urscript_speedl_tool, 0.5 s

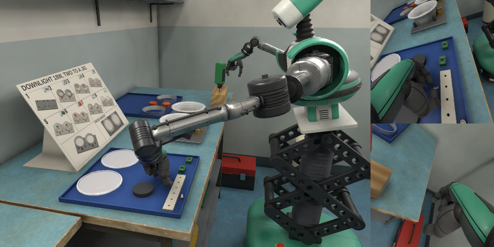R 293 330 1676, 0 100 1, -92 -1 40, 35, tips 15 13 125, 15 81 125, 6 43 74, -10 40 66, -22 39 59. L -48 438 676, 25 97 4, 15 0 -99, 5, tips 18 -32 106, 18 -62 108, 6 -43 74, -10 -40 66, -22 -39 60. Base. Camera 1229, 0 36 93, 100 0 0

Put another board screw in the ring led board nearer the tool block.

speedl(in_tool([0.000, 0.000, 0.000, 0.00, 0.00, 0.00]), a=5) # right
rq_move(162) # right
set_thumb([0.000, 0.000, 0.000]) # right
set_index([0.000, 0.000, 0.000]) # right
set_middle([0.000, 0.000, 0.000]) # right
set_ring([0.000, 0.000, 0.000]) # right
set_little([0.000, 0.000, 0.000]) # right
speedl(in_tool([-0.002, -0.001, 0.014, 0.00, 0.00, 0.00]), a=5) # left
rq_move(241) # left
set_thumb([0.000, 0.000, 0.000]) # left
set_index([0.000, 0.000, 0.000]) # left
set_middle([0.000, 0.000, 0.000]) # left
set_ring([0.000, 0.000, 0.000]) # left
set_little([0.000, 0.000, 0.000]) # left
set_base([0.000, 0.000, 0.000])
